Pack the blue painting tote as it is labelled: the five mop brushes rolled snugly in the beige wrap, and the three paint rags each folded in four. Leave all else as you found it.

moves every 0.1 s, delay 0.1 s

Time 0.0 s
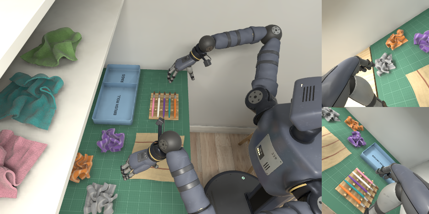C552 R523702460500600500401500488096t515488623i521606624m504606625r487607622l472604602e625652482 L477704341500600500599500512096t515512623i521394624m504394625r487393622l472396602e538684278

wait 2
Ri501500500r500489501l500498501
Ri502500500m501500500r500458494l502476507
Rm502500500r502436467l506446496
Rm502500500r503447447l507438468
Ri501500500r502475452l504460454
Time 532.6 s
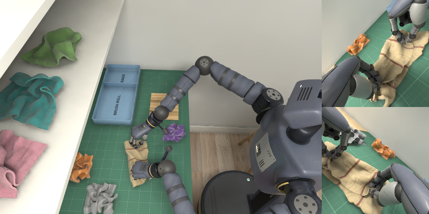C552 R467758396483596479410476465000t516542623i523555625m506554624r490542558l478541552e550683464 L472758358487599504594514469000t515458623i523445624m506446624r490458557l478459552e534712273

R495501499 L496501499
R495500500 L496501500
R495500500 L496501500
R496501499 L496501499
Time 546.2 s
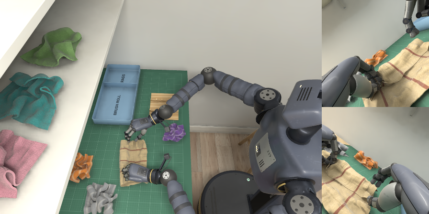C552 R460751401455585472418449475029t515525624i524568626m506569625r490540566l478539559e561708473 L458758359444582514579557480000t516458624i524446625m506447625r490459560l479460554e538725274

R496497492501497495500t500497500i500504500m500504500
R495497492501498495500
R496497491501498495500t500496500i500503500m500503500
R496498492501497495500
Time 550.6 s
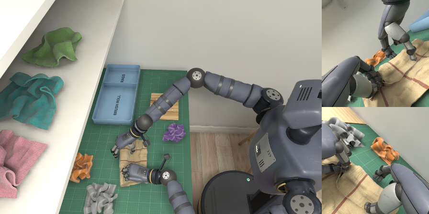C552 R451757384492599489405489471060t515510625i524586626m506585626r490540566l479539559e537682441 L458758359444582514579557480000t516458624i524446625m506447625r490459560l479460554e538725274

R499500501499499502500t500499500i500501500m500499500l500500501
R499500500499499502500t500504500i500499500m500498500r500500499l500499500
R499500500499499502500t500502500i500497500m500497500r500500499
R499500500500499502500t500504500m500495500
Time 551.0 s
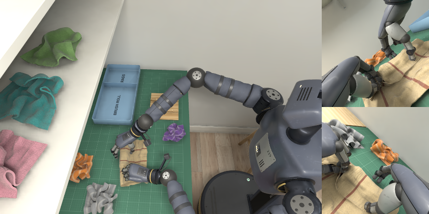C552 R450758384489599487406486470056t515512625i524584626m506582626r490540566l479539559e538682442 L458758359444582514579557480000t516458624i524446625m506447625r490459560l479460554e538725274

R499500500500499502500t500504500i500495500m500495500
R499500500499499502500t500504500i500495500r500500501
Rt500501500i500499500l500501500
Rt500505499i500497499m500496499r500500499
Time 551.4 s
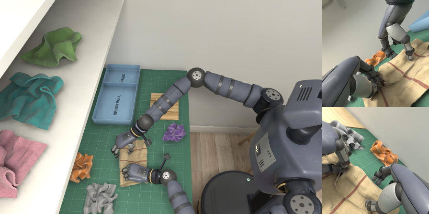C552 R450758384487598486407483468046t515516625i524578626m506577626r490540566l479538559e538683443 L458758359444582514579557480000t516458624i524446625m506447625r490459560l479460554e538725274

Rt500501500i500498500m500499500r499500500
Rt500505499i500496499m500497499r500500499
Rt500499500i500499500m500502500r500500501
hold
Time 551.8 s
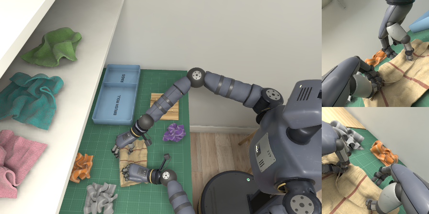C552 R450758384487598486407483468041t515519624i524575625m506574625r490540566l479539559e538683443 L458758359444582514579557480000t516458624i524446625m506447625r490459560l479460554e538725274

hold
hold
hold
Rt500501500
R501499500500500503500t500503500i500499500m500499500r500500499e502502505 Li500502499
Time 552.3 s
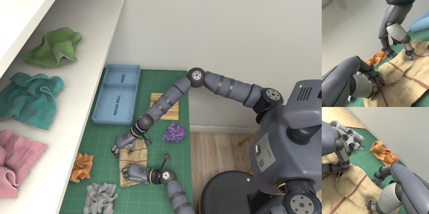C552 R450758384487598486407483469043t515517624i524576625m506576625r490540566l479539559e538683443 L458758359444582514579557480000t516458624i524446625m506447625r490459560l479460554e538725274

R503499500498499505500t500508500i500497500m500497500r500500497l500500498e504503510 Lt500497499
R505500501497498506500t500502500i500499500m500499500r500500499l500500501 L501499501
R504500501497497507500t500505500i500497500m500497500r500500499l500500499 L502499501
R504501500497498508500t500501500i500499500m500499500r500500502l500500501 L502500501501502499500
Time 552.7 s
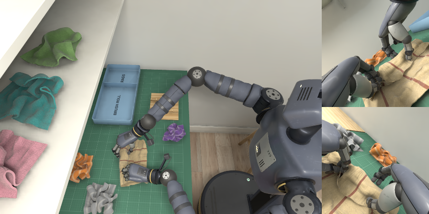C552 R451757384481597484408476468037t515522624i524574625m506574625r490540564l478539558e539684446 L458758359444582514579557480000t516458624i524447625m506447625r490459560l479460554e538725274

R504500500496498510500t500506499i500497499m500497499r500501500l501500499 L501500500501504498500
R504499501496498511500t501509498i499495499m500495499r500500497l501500497 L502499499501504498500r499499500
R504498502496499511500m500496499r500500497 L503499500501504497500
R503498502496499511500t500505499r500500497 L503499500501504497500
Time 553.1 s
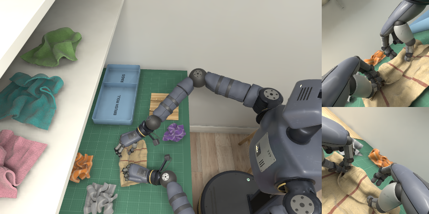C552 R452757384468592478414462466030t515526623i524571624m506571624r490540565l479539558e544696455 L459758359447583517580556477000t516458624i524447625m506447625r490459560l479460554e539724272

R503499501496499510500t500501500m500499500r500500498l500500498 L502500500500504497500
R503500500496498509500t499498501i501501501m500500501r500500499l501500500 L502500500500503498500
R503500501496498509500t499494501i501502501m500501501r500500502l500500502 L503499500500503498500
R504500501496499509500t499493502i501503501m500502501r500501504l500499504 L504500500500503497500
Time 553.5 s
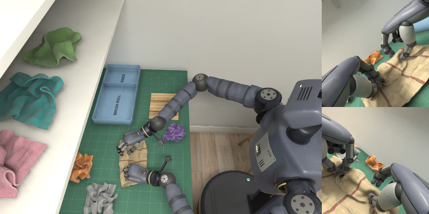C552 R453756385455585472421448468023t516530623i523568624m506569624r490540561l479540555e549710460 L460758359451585521580553473000t516458624i524447625m506447625r490458560l478460554e539722270

R503500502497499508500t500494501 L503500500500503497500
Rr500500502l500500502
Rr500500501l500500501
Rt500499500
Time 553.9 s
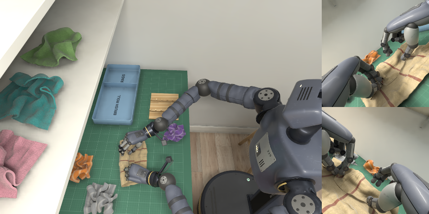C552 R454756385447579468427439468032t515524624i524571625m506570625r490541565l479539559e554719462 L461758360455586522581550470000t516458624i524447625m506447625r490458560l478460554e538721269

R501500500499500500500
hold
hold
hold
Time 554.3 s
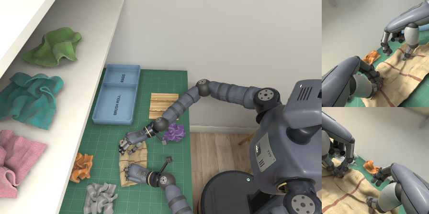C552 R454756385447578467428438469033t515523624i524571625m506571625r490541566l479539559e555720462 L461758360455586523581550470000t516458624i524447625m506447625r490458560l478460554e538721269

R498500498503503496500t500498500i500502500m500502500 L500500499500505499500t500496499i499502500
R496499496505505492500t500496500i500504500m500504500e484473494 L499500499500510498500r500500499l500500499
R495498496506506491500e481467491 L499500498500512497500m500503499
R495500498506507490500t500497500m500503500 L499499499500512497500
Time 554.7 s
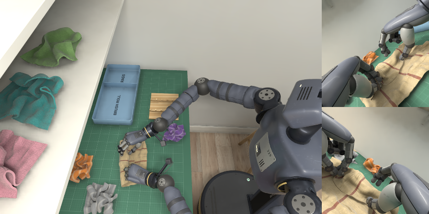C552 R453756384451582472423444470036t515521624i524573625m506572625r490541566l479539559e551715461 L461758359458587525579549464000t516458624i524447625m506447625r490458560l478459554e538719267

R495501498506505488500 L500499500500507499500
R495502499506503485500i500501500m500501500 L500499500500503500500t500495498
R495502499506502484500t500499500m500501500
R496502499505502485500t500501500i500499500m500499500
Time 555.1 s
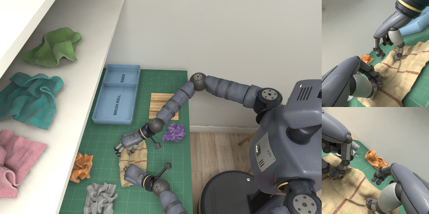C552 R451757384465592483412461472041t515519624i524575625m506575625r490541566l479539559e544700455 L461758359463588530576547455000t516458624i523447625m506447625r490458559l478460554e538714265

R499501499503500491500t500506500i500497500m500497500l500500499
R502500500t500503500l501500500
R503500501500499500500t500503500m500499500
R503499501499499501500t500507499i499496499m500496499r500500498l500501499 Li500502499
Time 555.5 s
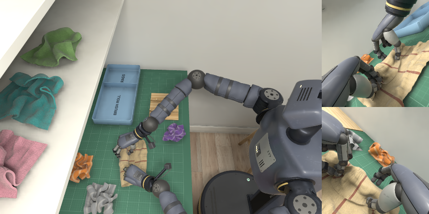C552 R451758384478597488408475471035t515523624i524573625m506573625r490541566l479539559e540692449 L461758359463588530576547455000t516458624i523447625m506448625r490458559l478460554e537714265

R503500500498498504500t501512498i499494499m500494499r500500497l500500497
R503500500498498507500t500508498i499495499m500495499l501500497
R504500501497499508500t500498500i500501500m500501500r500500502l500500502e507515512
R504500501496499509500t500501500i500498500m500499500r499500502l500500502
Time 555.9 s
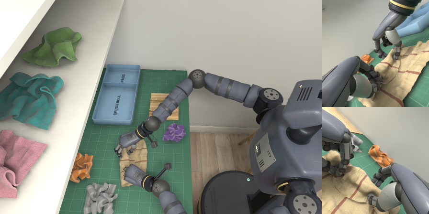C552 R452757384473595485410469469024t516530623i523570625m506568624r491541563l479539557e542694452 L461758359463588530576547455000t516458624i524447625m506448625r490458559l478460554e537714265

R504500501496498509500t500506499i500495500m500497500r499500499l500501499 L500500500
R503500501497499508500t501510498i500494499m500495499
R503500501498499507500i500494499m500496499r500500497
R503500501498499506500t500505499r500500497l501500498
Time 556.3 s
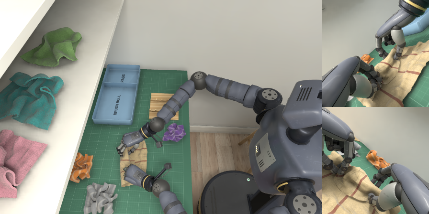C552 R453757384461590480415457470020t516532623i523568625m506566624r490540563l479540557e546703458 L461758359463588530576547455000t516458624i524447625m506448625r490458559l478460554e537714265

R503500501498499505500t499500500i500499500m500499500l500500498
R503500500498499504500t499498501r500500497l500500498
R503500500498499504500t499497501m500501501r500501498l500501498
R503500501498499504500t500497501r500501499l500501499
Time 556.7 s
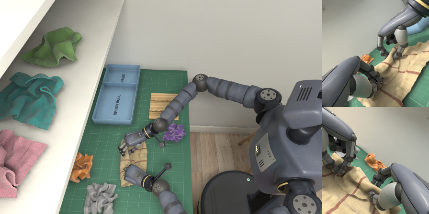C552 R454757385455586477419449470016t516534622i523565624m506565624r490540560l479540554e549709460 L461758359463588530576547455000t516458624i524447625m506448625r490458559l478460554e537714265

R503499501499500503500t500497501i500501501r500501501l500500501
R503499500499500502500t500495501i500502501m500502501r500500502l501498503
R503499500500500501500t500494501r500499506l501498504
R503500500
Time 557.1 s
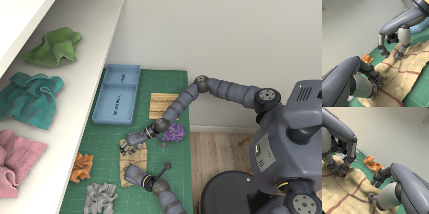C552 R455756385451583475422445470021t515531624i523567625m506566625r490541560l478540555e552713462 L461758359463588530576547455000t516458624i524447625m506448625r490458559l478460554e537714265

R503499500500500499500i500501500m500501500r500500504
R504499500r500500502l500500502
R503499501501500499500
R503500501501501499500
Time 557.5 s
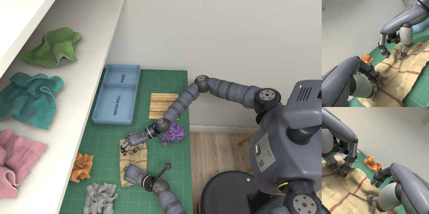C552 R457756385451584475422446470027t515526624i523568625m506568625r490540565l479539558e552713463 L461758359463588530576547455000t516458624i524447625m506448625r490458559l478460554e537714265

R503499501
R503500500500500499500
R502500500
hold
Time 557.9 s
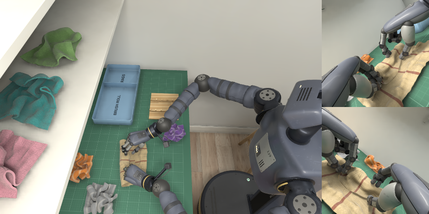C552 R458756385452585476421447470027t515526624i523568625m506568625r490540566l479539559e552712463 L461758359463588530576547455000t516458624i524447625m506448625r490458559l478460554e537714265

hold
hold
R499499500500502501500t500497500i500503500m500503500
R497498499499504502500t500496500i500504500m500504500
R496499499499504502500t500495500i500505500m500505500
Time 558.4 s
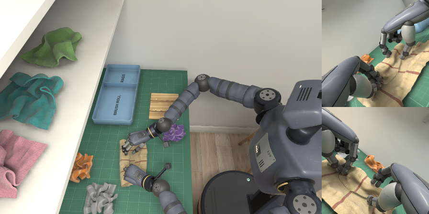C552 R458756385452585477421447471028t515526624i523568625m506568625r490540566l479539559e552712463 L461758359463588530576547455000t516458624i524447625m506448625r490458559l478460554e537714265

R495499499500504501500
R495500499501503498500t500495500i500504500m500504500e493492494
R495500498502501494500
R495500498502501492500t500495500i500505500m500505500
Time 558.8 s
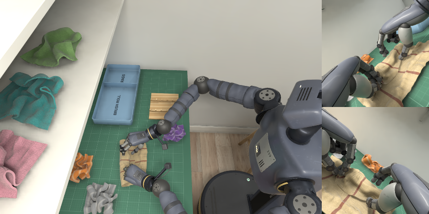C552 R456756385450584479419446476038t515521624i523574625m506574625r490540566l479539559e551713461 L461758359463588530576547455000t516458624i524447625m506448625r490458559l478460554e537714265

R495500499502501492500i500503500m500503500
R495500499503501492500t500495500i500505500m500505500
R494500499503501492500t500497500i500503500m500503500
R495501498503501490500t500497500i500503500m500503500
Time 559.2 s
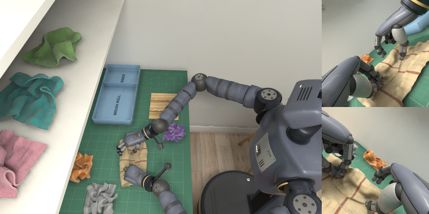C552 R454756385460590483413457475048t515516624i523578625m506578626r490540566l479539559e547705458 L461758359463588530576547455000t516458624i524447625m506448625r490458559l478460554e538714265

R496502499504501488500t500498500
R496502499504500487500
R497502499503500487500t500501500i500499500m500499500
R499501500502500492500
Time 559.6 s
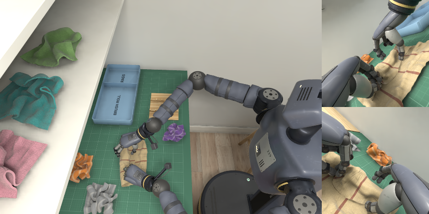C552 R452757384476596488407474474053t515513624i523581625m506581625r490540566l479539559e542696452 L461758359463588530576547455000t516458624i524447625m506448625r490458559l478460554e537714265

R502500500t500503500i500497500m500497500
R503500501t500505500i500498500
R503500501499499501500t500503500i500497500m500497500
R503500500499499503500t500503500e502498504
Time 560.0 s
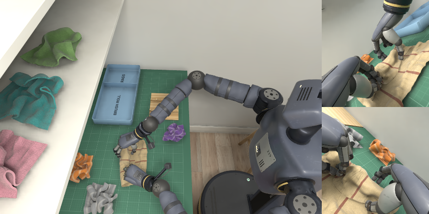C552 R453758384483598490405481474048t515515624i523579625m506579626r490540566l479539559e540693449 L461758359463588530576547455000t516458624i524447625m506448625r490458559l478460554e537714265

R503500500499499504500t501507499i500496499m500496499r500500498l500501498e503501506
R503499501499499504500t500501500i500499500m500499500r499500500l500500501 Le499498500
R503500501499499504500t500504500i500497500m500497500r500500499l500501500
R503499500498498504500t500508499i500495500m500495499r500500498l501501498
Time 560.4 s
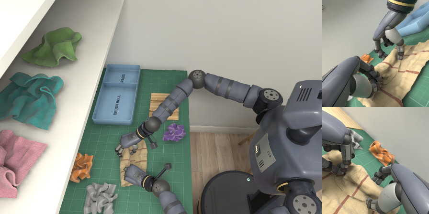C552 R454758385478597488407476472040t516521624i523576625m506575625r490540565l478539558e542694452 L461759359463588530576547455000t516458624i524447625m506448625r490458559l478460554e537714265

R504501501498498504500t500508499r500500497l501501497
R503500501498499505500t500501500i500497500m500497500r500500501l500499501
R503500500498499506500t500500501
R503500501498498506500t500504499i500496499m500497500r500501500l500500501
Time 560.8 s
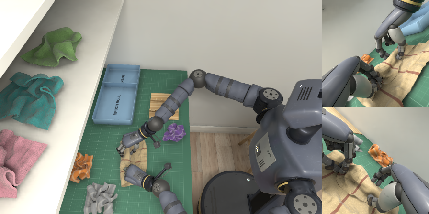C552 R455757385472595485410469471030t515527623i524573625m506571624r490540563l479540557e544697455 L461758359463588530576547455000t516458624i524447625m506448625r490458559l478460554e537713265

R504500501498498507500t501511498i499493499m500495499r500500497l501501497
R503500501498498507500t501511497i499493499m500494498r500500497l501501497
R503500501498498506500r500500497
Rt500505499i500496499m500496499r500500497l500500498
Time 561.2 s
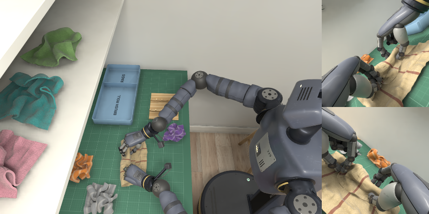C552 R456757385463591481414459470019t516533622i523567625m506567624r490540563l479540556e547703459 L461758359463588530576547455000t516458624i524447625m506448625r490458559l478460554e537713265

Rt499502500i500498500l500500498
Rt499497502i501500501m500499501r500500497l500501498
Rt499495502i501502501m500500501r500501498l500501498
Rt499497501i501501500l500501499
